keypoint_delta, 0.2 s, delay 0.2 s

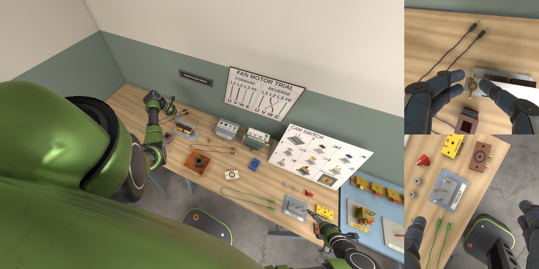R 501 786 -3, 23 97 12, 12 10 -99, 126, tips 0 -75 146, 12 74 147, -12 74 147. L -192 806 675, 5 89 44, 92 13 -37, 20, tips 0 19 145, 12 -18 147, -12 -18 147. Camera 983, 0 85 53, 100 0 0

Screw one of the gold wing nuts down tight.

R500500500500500500500500500i500500500m500500500 L508499507481503498484509473i500500500m500500500
